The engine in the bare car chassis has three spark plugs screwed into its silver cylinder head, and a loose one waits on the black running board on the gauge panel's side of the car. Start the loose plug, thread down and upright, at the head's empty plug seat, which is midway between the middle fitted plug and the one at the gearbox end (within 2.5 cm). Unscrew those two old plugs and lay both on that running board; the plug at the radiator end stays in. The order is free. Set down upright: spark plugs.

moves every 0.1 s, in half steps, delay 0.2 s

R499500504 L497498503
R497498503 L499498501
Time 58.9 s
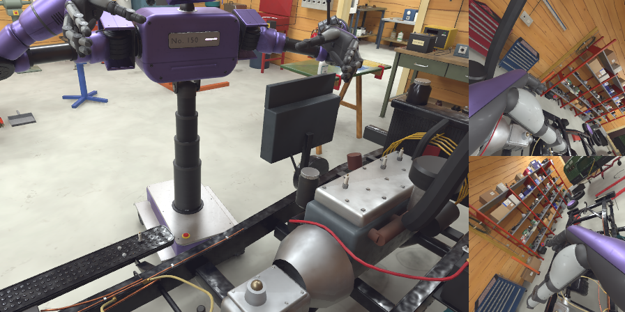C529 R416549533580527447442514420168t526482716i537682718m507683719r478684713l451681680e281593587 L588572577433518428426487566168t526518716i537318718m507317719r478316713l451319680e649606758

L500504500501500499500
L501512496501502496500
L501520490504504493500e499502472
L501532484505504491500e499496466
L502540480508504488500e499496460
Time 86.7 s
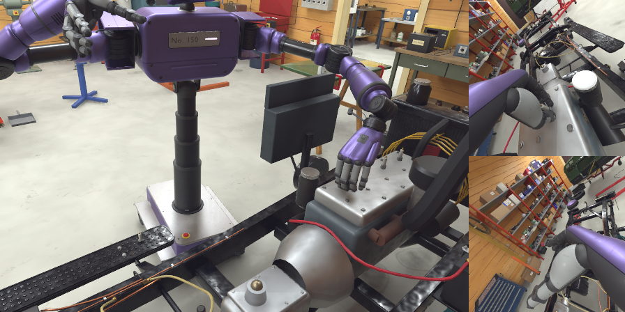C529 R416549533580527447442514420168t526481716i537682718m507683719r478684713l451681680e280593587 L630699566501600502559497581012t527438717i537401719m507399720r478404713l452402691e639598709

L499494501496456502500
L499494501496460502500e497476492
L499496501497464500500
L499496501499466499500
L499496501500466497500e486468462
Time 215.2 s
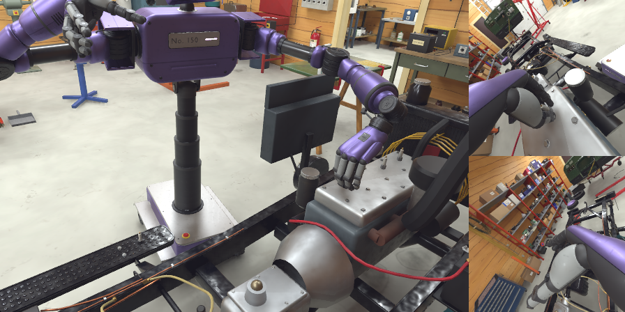C529 R416549532580527447442514420168t526481716i537682718m507683719r478684713l451681680e280593587 L631697566501600502582498558014t526440719i537400721m506401720r478400713l452397691e633601698

L499496504496442502500t502480495i499512497m501504498
L497494503496446502500t503474492i499515495m501507496
L497494503493452502500
L499494501494458500500t503476493m500508496r500501500e502476504
L497494500497460500500t504477493
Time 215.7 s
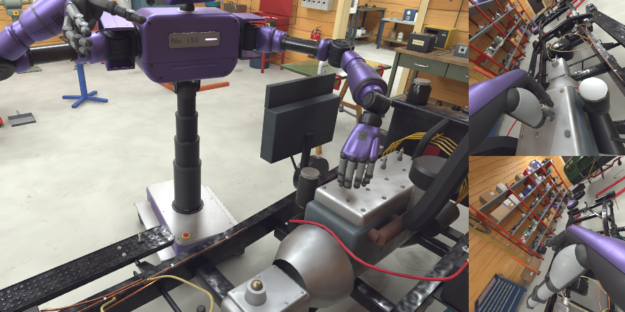C529 R416549532580527447442514420168t526481716i537682718m507683719r478684713l451681680e281593587 L630697566501600502541498591011t525438717i537401720m507400720r478407713l452404691e641592714

L497494500497462500500m500509496
L497494500499466499500e489470471
L497494500499468499500
L497494500501468499500
L497496500501466499500
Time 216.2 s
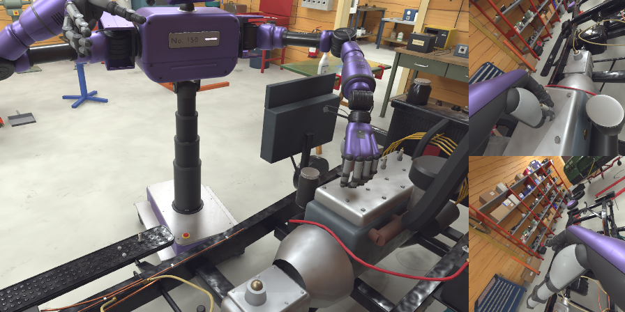C529 R416549533580527447442514420168t526481716i537682718m507683719r478684713l451681680e281594586 L630697566500600500504500600010t525437717i538402720m506400719r478407713l452404691e641579716

L497496500501464499500e486508462
L497496500500460497500e489524465
L497496497501454499500e489542462
L497496497501450499500
L500496497501442499500t506477493
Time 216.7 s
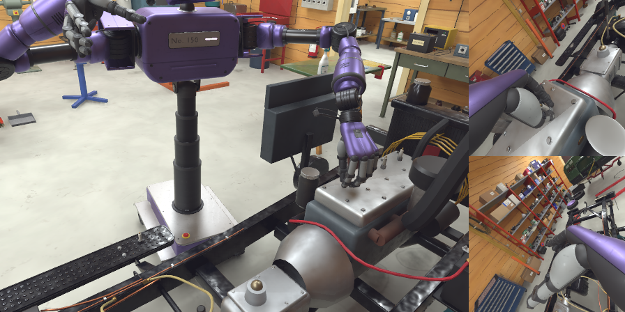C529 R416549533580527447442514420168t526481716i537682718m507683719r478684713l451681680e281593587 L630697566500600500468500595010t525437717i538402720m506400719r478407713l452404691e640579713

L500494497503434497500
L500496497504422498500
L501496496504412498500e432518374
L501496496506404497500
L503496494506402497500e403530358
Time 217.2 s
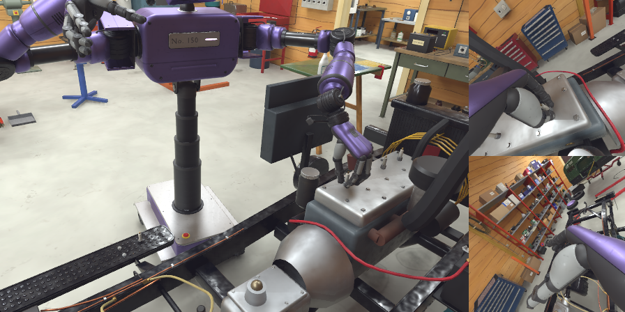C529 R416549533580527446442514420168t526481716i537682718m507683719r478684713l451681680e281593586 L630697565498600498417499555010t526437718i538402720m506401719r478407713l452404691e633581698

L503496497506404497500
L501496499506410497500e389546370
L501496499507420498500t503476493m501507498e385546380
L501494501506428497500
L501494501504438496500
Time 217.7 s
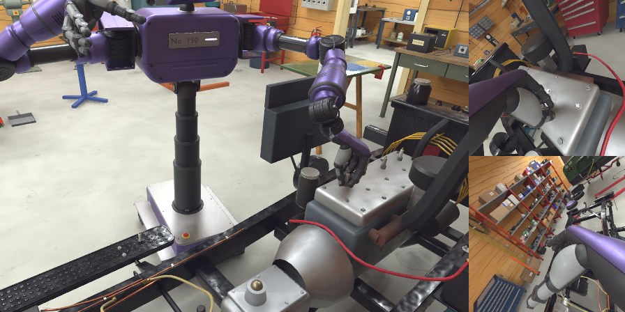C529 R416549532580527446441514420168t526481716i537682718m507683719r478684713l451681680e282593586 L631697564498600498403498476009t525437718i537403719m506401719r478407713l452404691e617586675

L502496504503446497500
L499492507501454499500t505478492m501509496
L499490510500464497500
L497488509500478497500
L496488510500490497500
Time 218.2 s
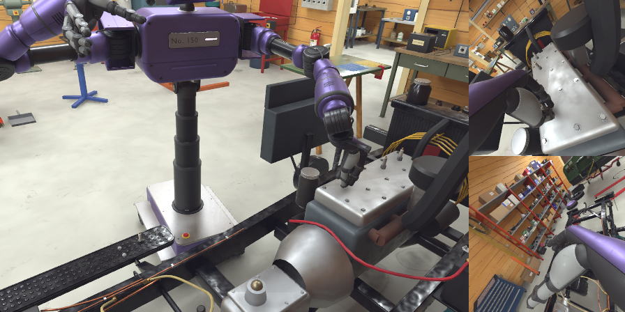C529 R416549532580527446442514420168t526481716i537682718m507683719r478684713l451681680e281593586 L631696564498600501432499426009t524436718i537403719m506399721r478407713l452404691e597595658

hold
L497488509
hold
hold
L497492509500506500500t502489497i499506498m501505498
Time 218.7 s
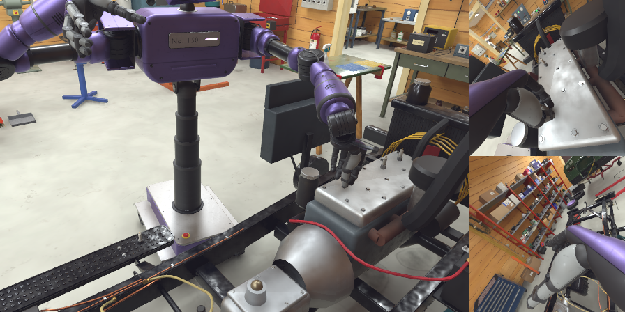C529 R416549532580527447442514420168t526481716i537682718m507683719r478684713l451681680e281593587 L631696564500600501441500419009t525436717i537403719m506399720r478407713l452404691e592598655

L499496507500514500500t500501500i500501500m500501500e471510484
L499498504499524501500t500501500i500498500m500498500r500498500l500498500
L497498503499534501500t500502500i500497500m500497500r500497500l500497500
L497500503500546503500t500503500i500496500m500496500r500495500l500495500
L497500503501556501500t500507499i500491500m500493499r500488500l500490500e532488524
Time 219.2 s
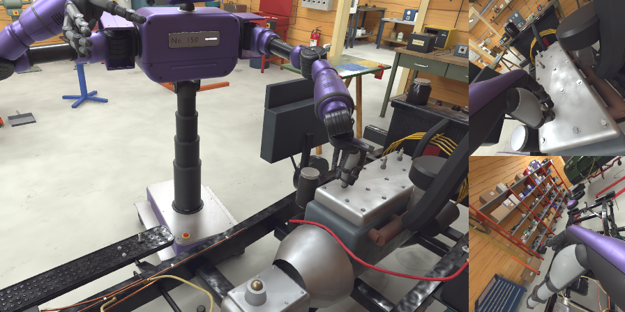C529 R416549533580527447442514420168t526481716i537682718m507683719r478684713l451681680e280593587 L632696564500600500430500428013t525439718i538402719m506398721r478407713l452403691e599593660

L494498503500564503500t501507500m500495499r500487500l501490500
L493496504500572503500m501498499l500490500
L495498506500582503500t501500500i499498500e559482557
L495500506502592504500e565480574
L495498506500600506500t500498500e571486588
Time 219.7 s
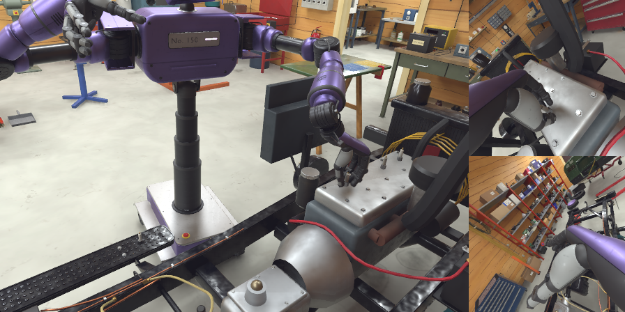C529 R416549533581527447442514419168t526481716i537682718m507683719r478684713l451681680e280593587 L631696564502600501402502481028t526446718i537392719m507391720r478392713l452390691e617583676

L496496507499602504500e570496598
L496496510497596506500e560506591
L496498510497586506500e547512579
L499496507496574504500e533514561
L500496506495566506500
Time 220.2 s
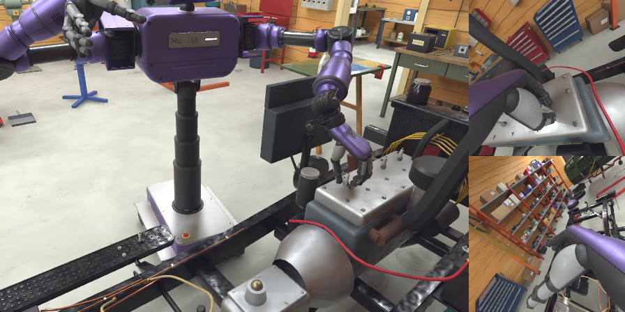C529 R416549533581527447442514419168t526481716i537682718m507683719r478684713l451681680e280593587 L630697565502600503427499568026t526444718i537392719m507392720r478391713l452388691e635578702

L499498507495558506500e512508525
L502496507496550504500
L502494504496542502500
L503494503496538502500
L502498504497536503500
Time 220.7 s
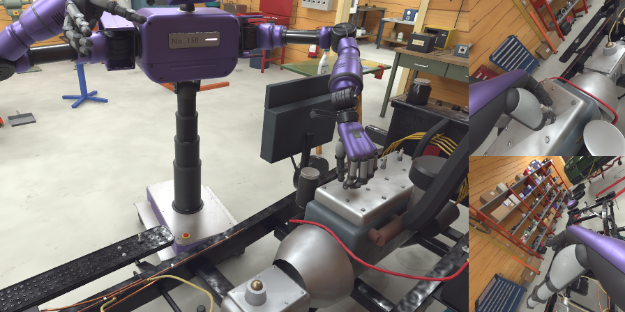C529 R416549533580527447442514420168t526481716i537682718m507683719r478684713l451681680e281594586 L629697566501600502478498597026t526444718i537392719m507392720r478391713l452388691e640577713

L502498504497534503500e498540487
L502498504497532503500
L502498504499532501500
L502500504499536501500
L500500503499538501500
